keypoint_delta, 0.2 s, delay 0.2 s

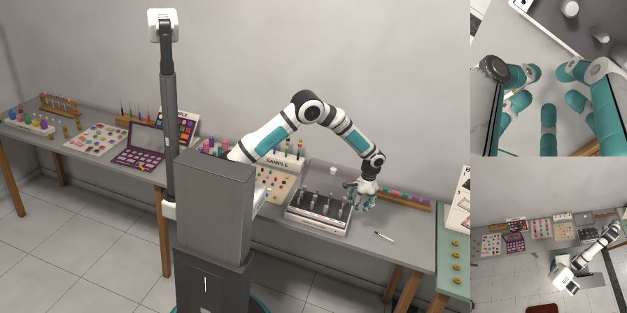R 594 1083 1300, 0 100 1, 66 0 75, 36, tips 0 -26 147, 24 -8 147, 15 21 147, -15 21 146, -25 -8 146. Base. Camera 1219, 2 55 84, 100 -4 0

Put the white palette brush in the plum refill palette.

R595544443504499504500499495t500500500i500500500m500500500r501499500l500500500 B500500500
